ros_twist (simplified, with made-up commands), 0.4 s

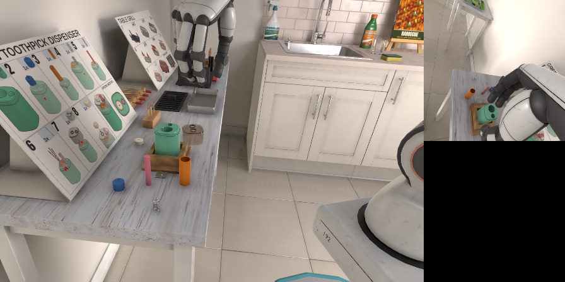R 371 -338 1038, 0 1 -100, 81 58 0, 50, tips 21 30 177, 34 100 178, 9 102 178, -14 57 94, -30 55 85. Camera 544 266 1208, -27 -84 -48, -96 27 6

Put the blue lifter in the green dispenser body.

twist: {linear: {x: 0.155, y: 0.066, z: -0.070}, angular: {x: 0.01, y: -0.01, z: 0.48}}
gripper: {position: 0.034}
thumb: {thumb_x: 0.003, thumb_y: 0.036, thumb_z: -0.006}
index: {index_x: -0.002, index_y: -0.020, index_z: -0.004}
middle: {middle_x: -0.002, middle_y: -0.021, middle_z: -0.004}
ring: {ring_x: 0.000, ring_y: 0.001, ring_z: -0.009}
little: {little_x: -0.001, little_y: 0.003, little_z: -0.007}
